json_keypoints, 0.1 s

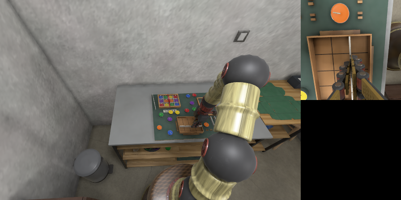R 412 -298 56, 1 7 -100, -96 27 1, 2. Base. Camera 49 162 943, 60 -20 -77, -31 -95 0
{"arm": {"points": [410.6, -306.4, 175.9, 422.2, -301.1, 56.1, 401.2, -295.3, 56.3]}, "base": [0.0, 0.0, 0.000]}

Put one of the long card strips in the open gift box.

{"arm": {"points": [411.9, -299.6, 172.6, 422.0, -299.2, 52.6, 402.7, -293.9, 52.6]}, "base": [0.0, 0.1, 0.000]}
